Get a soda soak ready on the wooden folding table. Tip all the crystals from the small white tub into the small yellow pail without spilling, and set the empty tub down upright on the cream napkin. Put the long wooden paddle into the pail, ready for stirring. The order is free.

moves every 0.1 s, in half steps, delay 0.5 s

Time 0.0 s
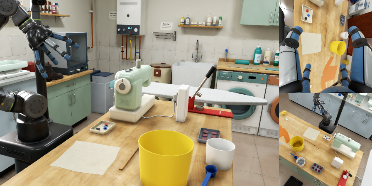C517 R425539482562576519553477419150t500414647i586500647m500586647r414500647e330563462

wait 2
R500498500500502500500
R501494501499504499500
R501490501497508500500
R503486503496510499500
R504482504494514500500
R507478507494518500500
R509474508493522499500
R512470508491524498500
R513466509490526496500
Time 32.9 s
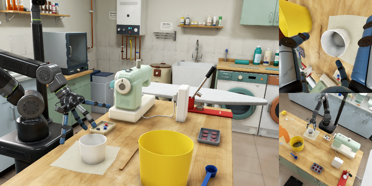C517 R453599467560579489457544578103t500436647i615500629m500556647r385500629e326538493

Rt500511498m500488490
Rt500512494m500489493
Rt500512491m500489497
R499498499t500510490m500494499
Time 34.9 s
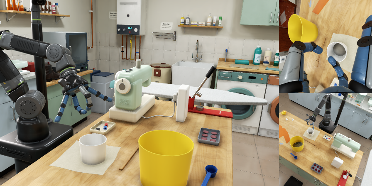C517 R454582459548580463451559564026t500479633i613500630m500521632r389500632e336526509

R563530514488490537500r495500496e615484516
R566546514493488537500e616490503
R566558517497488536500e616498489
R563568517504488534500
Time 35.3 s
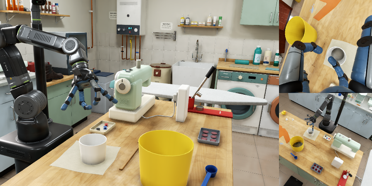C517 R461578459535580451439559553026t500479633i613500630m500521632r390500633e350520518

R562576518510486531500r498500498
R557582517516486530500e600516453
R553584519518486527500e591522442
R549584517524488524500r497500498e583528429
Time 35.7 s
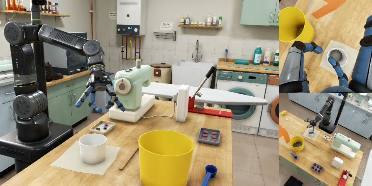C517 R472584462519583447423546544026t500479633i615500629m500521632r387500631e374516521

R545580516528488520500e571532424
R539570517529490516500r498500498e559534424
R535560515530490511500e547534424
R530552514530492508500e538536426
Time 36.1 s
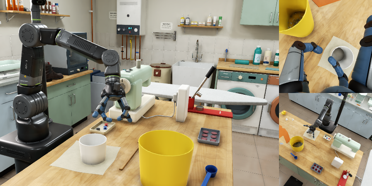C517 R481597465507588454413528540026t500479633i615500629m500521632r388500631e391518515

R526542513530494506500e528536428
R523534510530494503500e519534431
R519524506528496501500e514532437
R517516502525496499500e507530444
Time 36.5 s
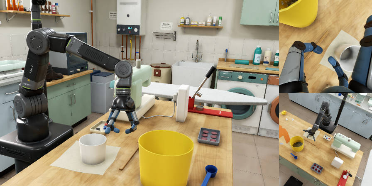C517 R488610468500595469408512538026t500479633i615500629m500521632r385500629e402524502

R514512502521498498500e503526452
R513508501518498498500e501522457
R508504500515498498500e500518467
R507502498513500498500e499514475
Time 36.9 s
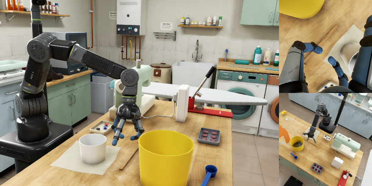C517 R492616470498599485407503536026t500479633i615500629m500521632r385500629e406530491

R504500498507500498500
hold
hold
hold
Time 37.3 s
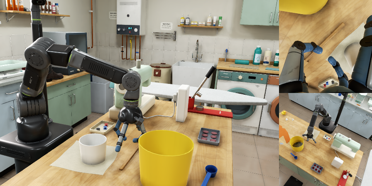C517 R494618471499600497406500535026t500479633i615500629m500521632r385500629e406534483

R500518503500510500500e501506490
R499536504500520500500e502512483
R499560507500530500500e508518480
R500572506500532500500
R504578504500524500500
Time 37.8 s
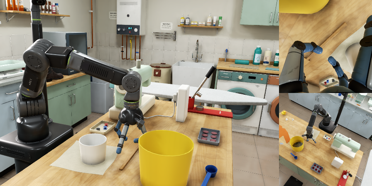C517 R495618471500600500406500535026t500479633i615500629m500521632r385500629e406535481

R506572500500514500500
R504558498
R503542500
R501524501
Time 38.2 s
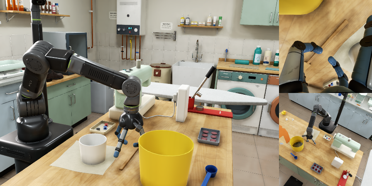C517 R495626471500600500412500547026t500479633i615500629m500521632r385500629e407537479

hold
R500508500
Rt500501500i498500502m500497499r502500502
Rt500503499i494500505m500494498r506500505
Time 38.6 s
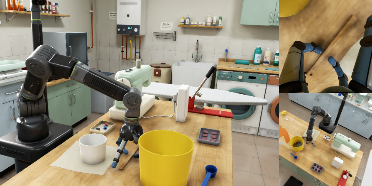C517 R496636471500600500415500553026t500479633i615500629m500521632r385500629e411541477

Rt500505498m500492496
Rt500508496i494500505m500488493r506500505
Rt500512493i494500505m500483488r506500505
Rt500511493m500484489
Rt500512493m500484490
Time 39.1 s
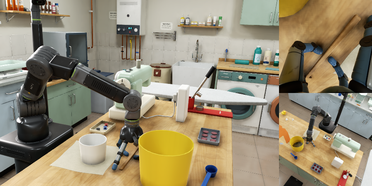C517 R496637471500600500415500553022t500481631i613500631m500519630r387500630e411541476

Rm500483489
Rt500513492m500482488
Rt500513491i494500505m500481487r506501505
hold
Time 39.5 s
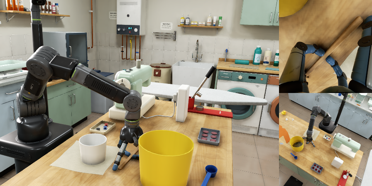C517 R496637471500600500415500553011t500486629i612500632m500513628r388499631e411541476

Ri503500498r497500498
Ri505500495r495500495
Ri507500493
Ri506500495r495500495
Rr495501495
Ri501500499
hold
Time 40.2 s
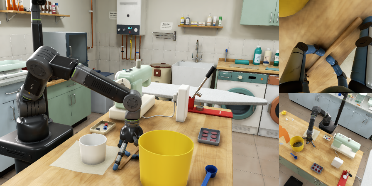C517 R496637471500600500415500553010t500486631i612500632m500513629r388499631e411541477

hold
hold
hold
R497498500
R497490500
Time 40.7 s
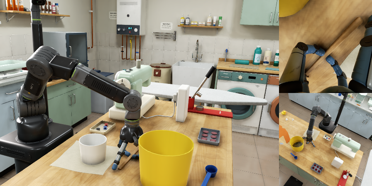C517 R496637471500600500415500553010t500486631i615500629m500513629r386499630e411541476

R499482501
R500472500
R496458502
R489448503
R486440506e473478508
R485440508e472484501
R490456505e479490497
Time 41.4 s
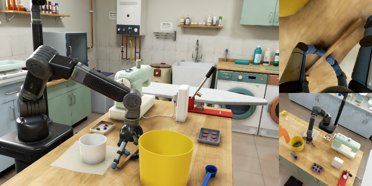C517 R496635472500600500415500553010t500487631i615500629m500513630r386499629e410540477

R494476503
hold
hold
hold
